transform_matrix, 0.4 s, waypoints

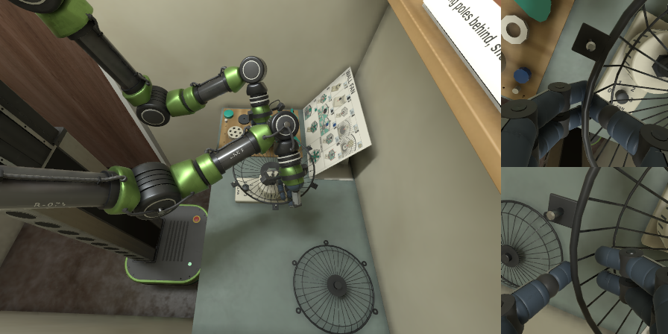R 622 -36 236, 8 -24 -97, -34 90 -25, 16, tips 0 -16 145, 12 17 146, -12 17 146. L 529 210 234, 0 0 -100, 35 -94 0, 0, tips 0 6 145, 12 -2 146, -12 -1 146. Base. Camera 509 -303 877, -1 51 -86, 100 3 0
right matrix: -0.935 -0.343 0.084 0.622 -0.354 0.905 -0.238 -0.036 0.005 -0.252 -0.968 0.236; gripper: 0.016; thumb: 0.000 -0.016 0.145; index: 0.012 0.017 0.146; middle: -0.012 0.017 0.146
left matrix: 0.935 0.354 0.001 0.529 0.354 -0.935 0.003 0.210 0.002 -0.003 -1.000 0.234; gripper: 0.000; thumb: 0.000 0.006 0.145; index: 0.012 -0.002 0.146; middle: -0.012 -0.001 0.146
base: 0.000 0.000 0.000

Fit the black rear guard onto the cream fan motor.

right matrix: -0.935 -0.343 0.089 0.626 -0.354 0.904 -0.238 -0.024 0.001 -0.254 -0.967 0.237; gripper: 0.002; thumb: 0.000 -0.010 0.143; index: 0.012 0.013 0.145; middle: -0.012 0.013 0.145
left matrix: 0.935 0.356 0.002 0.534 0.356 -0.935 0.008 0.223 0.004 -0.006 -1.000 0.235; thumb: 0.000 0.001 0.143; index: 0.012 0.002 0.145; middle: -0.012 0.002 0.145
base: 0.000 0.000 0.001
